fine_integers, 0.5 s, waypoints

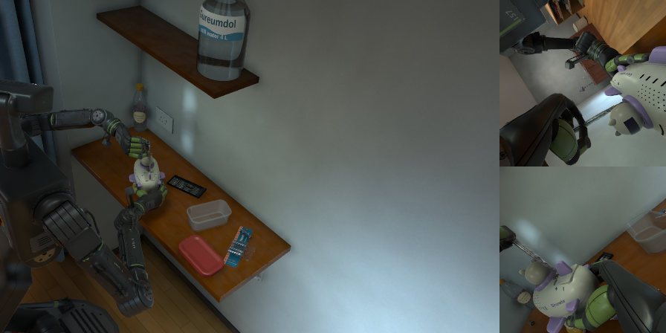R 463 20 81, 44 88 -20, 89 -45 -1, 73, tips 15 3 125, 21 93 125, 4 90 125, -12 85 121, -28 104 102. L 476 20 243, 73 -67 -14, 68 73 6, 0, tips 18 -37 106, 19 -54 107, 7 -46 62, -10 -43 56, -23 -42 51. Base. Camera -292 -1062 1271, 61 49 -62, 71 -70 14
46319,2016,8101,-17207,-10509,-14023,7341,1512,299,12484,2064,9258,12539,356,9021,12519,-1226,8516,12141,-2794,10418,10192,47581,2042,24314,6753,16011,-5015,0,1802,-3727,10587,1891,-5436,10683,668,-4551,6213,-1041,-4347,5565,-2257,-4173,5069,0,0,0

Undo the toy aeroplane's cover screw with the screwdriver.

46302,2045,8101,-17202,-10528,-14033,5844,1812,5696,11186,1982,5562,12127,468,7078,12203,-1230,8496,12140,-2808,10479,10131,47396,2032,23736,6932,16569,-4697,47,1913,-4800,10146,2302,-3945,9386,669,-4558,6176,-1082,-4382,5506,-2218,-4168,5077,3,4,0
